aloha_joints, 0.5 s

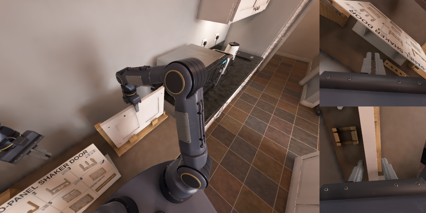R joints -29 33 -15 85 -12 69 -84, 493 -106 1093, -1 0 -100, -96 -26 1, 42. L joints 45 23 41 89 -25 84 49, 415 336 1095, -18 -18 -97, -73 68 1, 7. Torso joints 586. Base. Head -29 49. Camera 42 -36 1597, 58 -32 -75, -48 -88 0
[0.788, 0.399, 0.716, 1.556, -0.439, 1.463, 0.855, 0.06, -0.510, 0.584, -0.258, 1.490, -0.211, 1.198, -1.462, 0.38, 0.586, 0.000, 0.000, 0.000, -0.500, 0.850]

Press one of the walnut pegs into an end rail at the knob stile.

[0.665, 0.309, 0.753, 1.720, -0.363, 1.405, 1.040, 0.00, -0.541, 0.537, -0.249, 1.390, -0.220, 1.349, -1.449, 0.38, 0.586, 0.000, 0.000, 0.000, -0.500, 0.849]
